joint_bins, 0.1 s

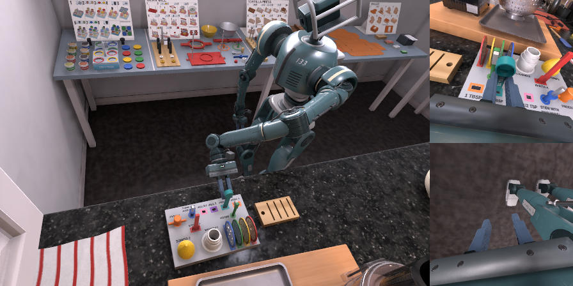R joints 2 26 -114 24 30 19 -113, 3 -335 478, -8 26 -96, -21 94 28, 40. L joints 93 19 -130 65 -122 96 133, 592 361 1009, 17 89 -43, 98 -18 0, 16. Torso joints 485. Base. Camera 922 711 1814, -37 -55 -74, -89 45 12

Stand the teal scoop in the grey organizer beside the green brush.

128 128 128 128 128 128 128 94 127 128 128 127 128 128 128 21 128 128 128 128
